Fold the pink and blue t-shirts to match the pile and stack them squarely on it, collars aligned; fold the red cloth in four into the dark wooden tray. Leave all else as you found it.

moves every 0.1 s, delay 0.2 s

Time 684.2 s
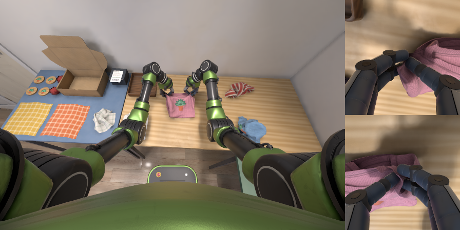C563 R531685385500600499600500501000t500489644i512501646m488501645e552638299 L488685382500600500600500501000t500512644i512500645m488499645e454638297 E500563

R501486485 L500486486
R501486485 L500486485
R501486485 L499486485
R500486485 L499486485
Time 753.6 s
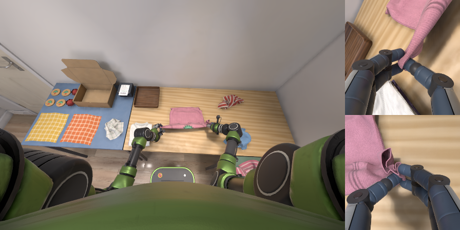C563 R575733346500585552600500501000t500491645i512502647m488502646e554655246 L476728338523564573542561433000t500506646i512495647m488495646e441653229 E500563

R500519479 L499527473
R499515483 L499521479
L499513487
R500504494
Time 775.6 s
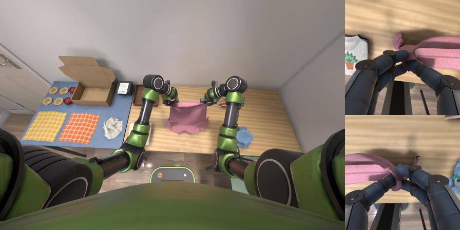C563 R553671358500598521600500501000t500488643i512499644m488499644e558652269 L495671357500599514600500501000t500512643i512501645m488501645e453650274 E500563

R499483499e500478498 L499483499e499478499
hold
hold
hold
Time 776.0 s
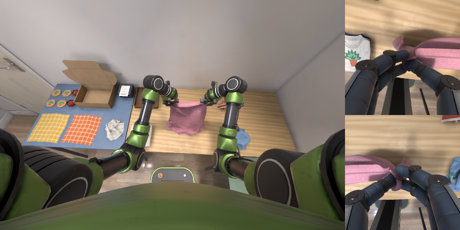C563 R553672358500598520600500501000t500488643i512499644m488499644e558652268 L494672357500599514600500501000t500512643i512501645m488501645e453650273 E500563

hold
hold
R500499499
hold
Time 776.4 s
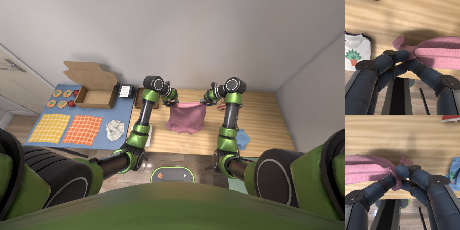C563 R553673358500598521600500501000t500488643i512499644m488499644e558652268 L494673357500599514600500501000t500512643i512501645m488501645e453650273 E500563

hold
hold
hold
hold
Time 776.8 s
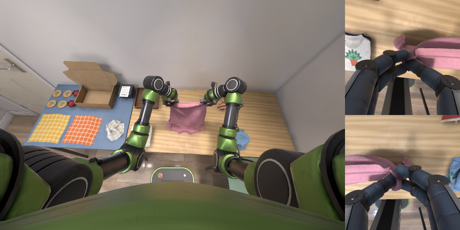C563 R553673358500598521600500501000t500488643i512499644m488499644e558652268 L494673357500599514600500501000t500512643i512501645m488501645e453650273 E500563

hold
hold
hold
hold
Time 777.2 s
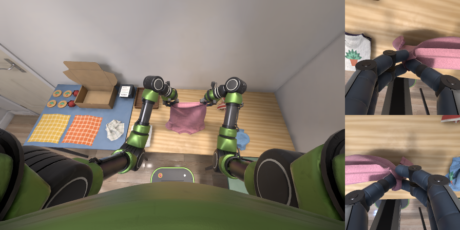C563 R553673358500598520600500501000t500488643i512499644m488499644e558652268 L494673357500599514600500501000t500512643i512501645m488501645e453650273 E500563

hold
hold
hold
hold
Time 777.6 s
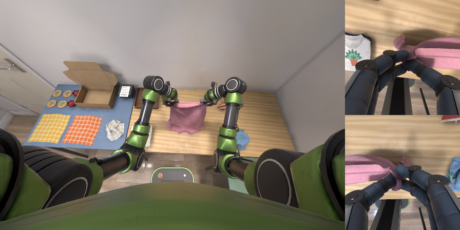C563 R553673358500598521600500501000t500488643i512499644m488499644e558652268 L494673357500599514600500501000t500512643i512501645m488501645e453650273 E500563

hold
hold
hold
hold
hold
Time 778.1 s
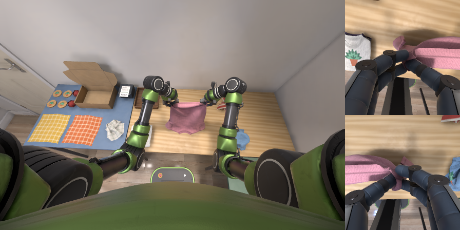C563 R553673358500598520600500501000t500488643i512499644m488499644e558652268 L494673357500599514600500501000t500512643i512501645m488501645e453650273 E500563

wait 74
R498495496503501500500 L498496497502500500500
R497490494506501501500 L497491494504500500500
R495484490510502501500 L495484490507500500500
R494480487513502501500 L494479487509500500500
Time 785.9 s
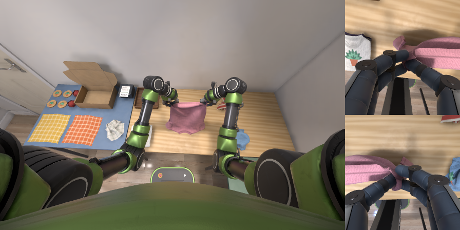C563 R553672357500598522600500500000t500488643i512499644m488499644e558652267 L494672357500599515600500501000t500512643i512501645m488501645e453650273 E500563

R492477485515503501500 L493476486510500500500
R492475484516503501500 L493475485510500500500
R492475484516503502500 L492475486510500500500
R492475485517503502500 L493475486510500500500
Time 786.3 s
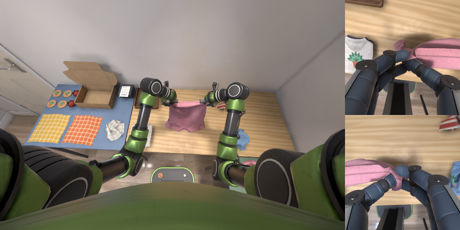C563 R551666354499594535600501498000t500488643i512499644m488499644e557654260 L493666354500597524600500501000t500512643i512501645m488501645e451652268 E500563

R492476485517503502500 L493475486511500500500
R492476485516503501500 L493475486511500500500
R493479487514502501500i500483490 L493479487509500500500
R495483489511502500500 L495483490507500500500
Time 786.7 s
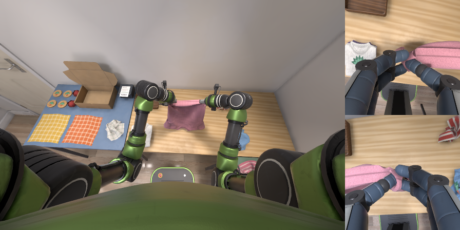C563 R549658350499586552600504495000t500488643i512499644m488499644e555655249 L490658350500594535600500501000t500512643i512501645m488501645e450653263 E500563

R497489493507501500500 L497490493
hold
hold
hold
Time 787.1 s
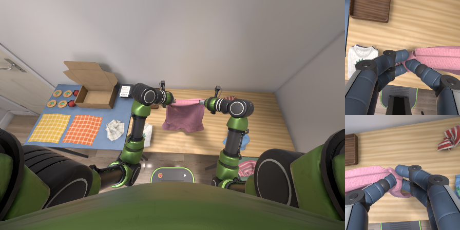C563 R547653348500579561600505494000t500488643i512499644m488499644e553655241 L489653348500591542600500501000t500512643i512501645m488501645e449654259 E500563

hold
hold
hold
L499499499 B494500500
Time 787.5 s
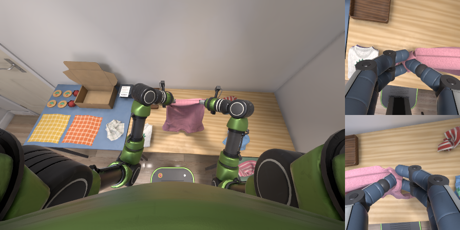C563 R547652347500579562600505494000t500488643i512499644m488499644e553655239 L489653347499591542600500501000t500512643i512501645m488501645e449654258 E500563

B483500500
B470500500
B458500500
B447500500
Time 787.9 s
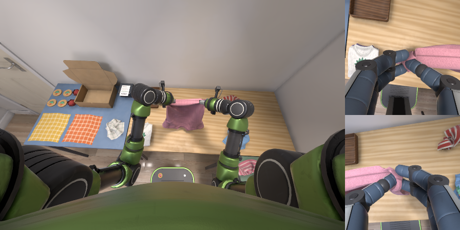C563 R547653346500579561600505494000t500488643i512499644m488499644e553654238 L489653346500591542600500501000t500512643i512501645m488501645e449654257 E500563

B439500500
B434500500
B432500500
B433500500
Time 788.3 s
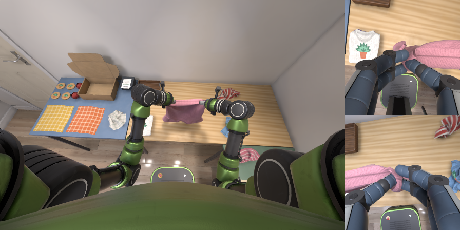C563 R547652347500579562600505494000t500488643i512499644m488499644e553655242 L489652346500591542600500501000t500512643i512501645m488501645e448654261 E500563

B438500500
L500500501 B444500500
B453500500
B464500500
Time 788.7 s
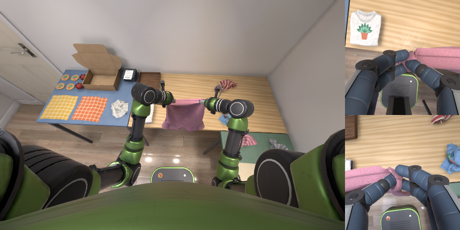C563 R547652348500579562600505494000t500488643i512498644m488499644e553655244 L489652348499591542600500501000t500512643i512501645m488501645e449654263 E500563

B477500499
hold
hold
hold
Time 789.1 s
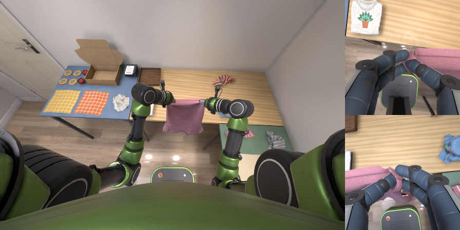C563 R547652349500578562600505494000t500488643i512498644m488499644e553655243 L489652348500590543600500501000t500512643i512501645m488501645e449654262 E500563

hold
hold
hold
hold
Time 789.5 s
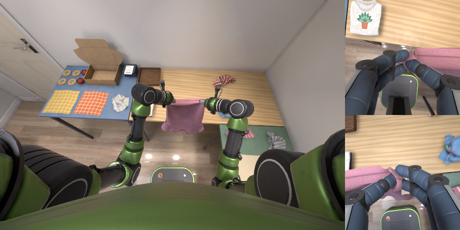C563 R547653347500579561600505494000t500488643i512498644m488499644e553655238 L489653347499591542600500501000t500512643i512501645m488501645e449654257 E500563

hold
hold
hold
hold
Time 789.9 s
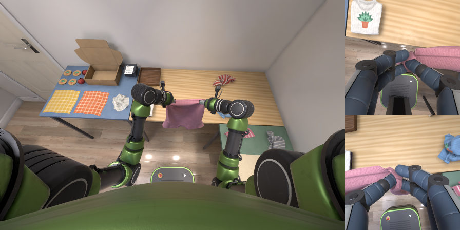C563 R547652348500579562600505494000t500488643i512498644m488499644e553655240 L489652348500591542600500501000t500512643i512501645m488501645e449654259 E500563

hold
hold
hold
hold
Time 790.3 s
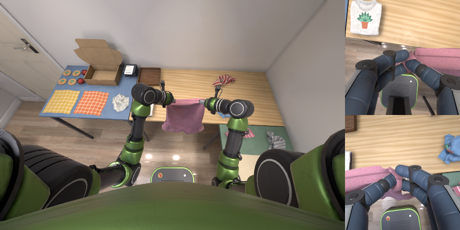C563 R547653347500579561600505494000t500488643i512498644m488499644e553655239 L489653347500591542600500501000t500512643i512501645m488501645e449654258 E500563

hold
hold
hold
hold
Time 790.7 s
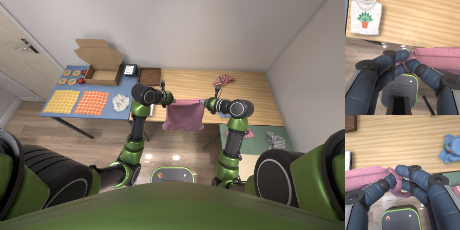C563 R547652348500579562600505494000t500488643i512498644m488499644e553655240 L489652347499591542600500501000t500512643i512501645m488501645e449654259 E500563

hold
hold
hold
hold
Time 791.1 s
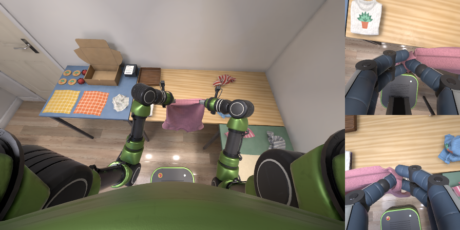C563 R547652348500579562600505494000t500488643i512498644m488499644e553655239 L489652347500591542600500501000t500512643i512501645m488501645e449654259 E500563

hold
hold
hold
hold
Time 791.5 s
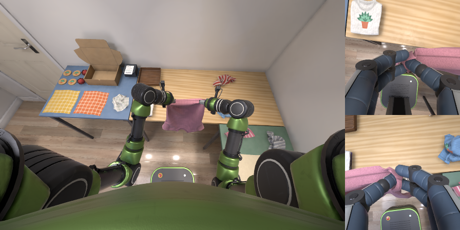C563 R547652348500579562600505494000t500488643i512498644m488499644e553655239 L489652347499591542600500501000t500512643i512501645m488501645e449654259 E500563

hold
hold
hold
hold
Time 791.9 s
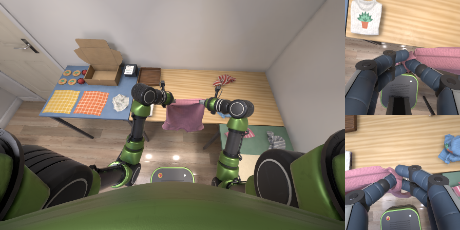C563 R547652348500579562600505494000t500488643i512498644m488499644e553655239 L489652347500591542600500501000t500512643i512501645m488501645e449654259 E500563

hold
hold
hold
hold
hold
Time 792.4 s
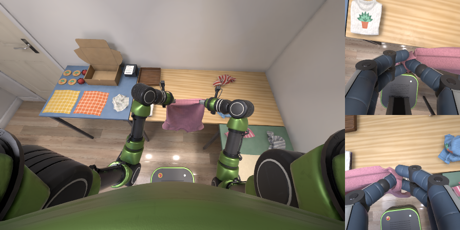C563 R547652348500579562600505494000t500488643i512498644m488499644e553655239 L489652347500591542600500501000t500512643i512501645m488501645e449654259 E500563

hold
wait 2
R500502499 L500502499
R500508499e500508501 L500508499e500508501
R500516499e500517501 L500516499e500516501
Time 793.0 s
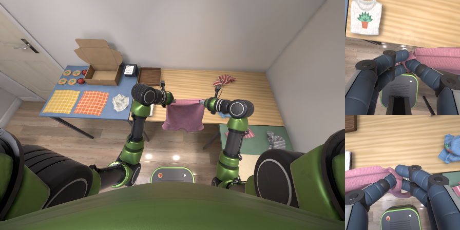C563 R547652348500579562600505494000t500488643i512498644m488499644e553655239 L489652347500591542600500501000t500512643i512501645m488501645e449654259 E500563

R499523499e500525501 L499524499e500524501
R499529499e500527499 L499530499e499528499
R499532499e500528497 L499532499e499529497
R500532499e500528498 L500531499e499529498
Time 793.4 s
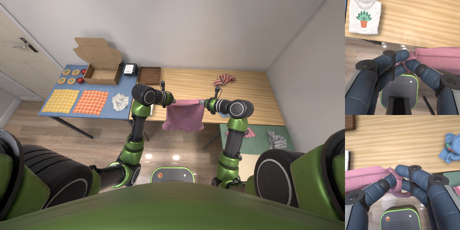C563 R547653348500579562600505494000t500488643i512498644m488499644e553655239 L489653348499591542600500501000t500512643i512501645m488501645e449654259 E500563

R500530498e500528499 L500529498e500528499
R500528498e500528500 L500528498e500528500
R500528499e500528500 L499528499e500528500
R500527499e500528501 L499528499e500528500
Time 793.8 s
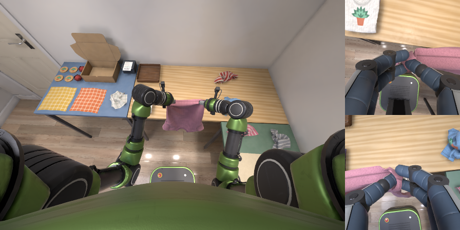C563 R547654348500579562600505494000t500488643i512498644m488499644e553655239 L489654348500591542600500501000t500512643i512501645m488501645e448654258 E500563

R500527499e500528501 L499527499e500528501
R499526499e500528501 L500527499e500528501
R499526499e500528501 L500526499e501528501
R499526499e500528501 L500526499e501528501
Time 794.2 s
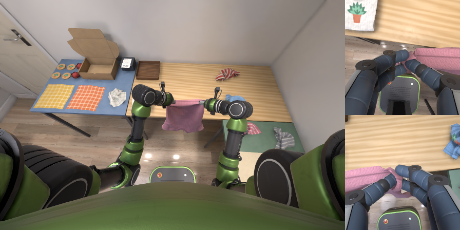C563 R547654348500579562600505494000t500488643i512498644m488499644e553655238 L489654348500591542600500501000t500512643i512501645m488501645e448654258 E500563

R500527499e500528501 L500527499e500528501
R500526499e500528501 L500526499e500528501
R500524499e500528502 L500524499e501527502
R500519499e501527505 L499519499e502526504
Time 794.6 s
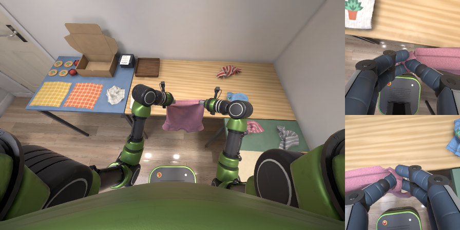C563 R547654348500579562600505494000t500488643i512498644m488499644e553655239 L489654348499591542600500501000t500512643i512501645m488501645e448654258 E500563

R500512499e501519504 L499512498e501518504
hold
L500501499
hold
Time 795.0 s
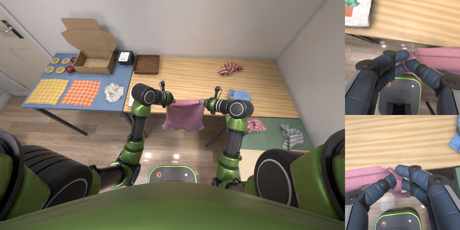C563 R547653348500579562600505494000t500488643i512498644m488499644e553655240 L489653347499591542600500501000t500512643i512501645m488501645e449654259 E500563

hold
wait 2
R499506499498500500500 L500506499499500500500
R499513500496499500500 L500513500497500500500
R500523501492499499500 L499524501495500500500
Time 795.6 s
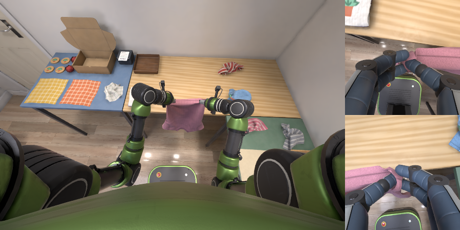C563 R547652348500579562600505494000t500488643i512498644m488499644e553655240 L489652348499591542600500501000t500512643i512501645m488501645e449654259 E500563

R500530503490498499500 L499531503494500500500
R500535505488498499500 L499536505493500500500
R500536507487497499500 L500537506492500500500
R500535509487498499500 L499536508492500500500
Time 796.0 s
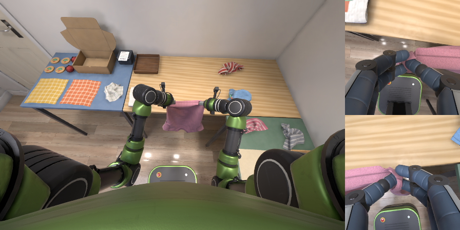C563 R547658348500583556600504494000t500488643i512499644m488499644e554655241 L489658348499592538600500501000t500512643i512501645m488501645e448654258 E500563

R500534509487498498500 L499534509492500500500
R500533511487498498500 L499533511492500499500
R500532512487498499500 L500531512492500499500
R500531516488498499500 L500531515491500500500
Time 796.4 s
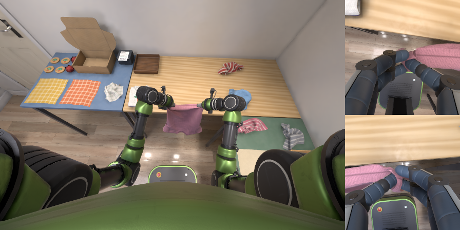C563 R547670351499590544600502497000t500488643i512499644m488499644e554655247 L489670350499595530600501501000t500512643i512501645m488501645e448654259 E500563

R500529520488498500500 L499530519491500500500
R500528524488498499500 L499529524491500500500
R500527526489498499500 L499527526491500500500
R499522524491498499500 L499523524492500500500
